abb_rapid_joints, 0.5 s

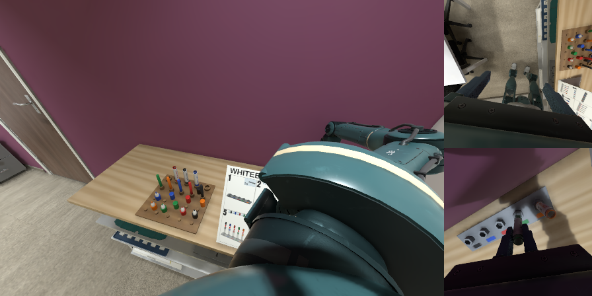R joints 95 118 -117 59 100 -69 23, 46 -767 127, 1 0 -100, -99 -11 -1, 19. L joints 125 38 -97 105 -60 98 -113, 393 140 443, 0 0 -100, 0 -100 0, 110. Torso joints 480. Base. Head -52 36. Camera 83 -69 624, 50 -64 -59, -79 -62 0
T_ROB_R: MoveAbsJ [94.8,118.2,-116.6,59.1,100.3,-69.3,23.2], vmax, fine, tool0;
T_ROB_R: g_MoveTo 19.0;
T_ROB_L: MoveAbsJ [125.0,38.3,-96.6,104.7,-59.7,97.7,-113.0], vmax, fine, tool0;
T_ROB_L: g_MoveTo 110.0;
Set_torso [480.4];
Set_base [0.0,0.0,0.0];
Set_head [-52.0,36.0];

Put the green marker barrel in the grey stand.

T_ROB_R: MoveAbsJ [96.3,117.4,-119.0,57.9,100.8,-68.3,22.9], vmax, fine, tool0;
T_ROB_R: g_MoveTo 13.0;
Set_base [0.0,0.1,0.0];
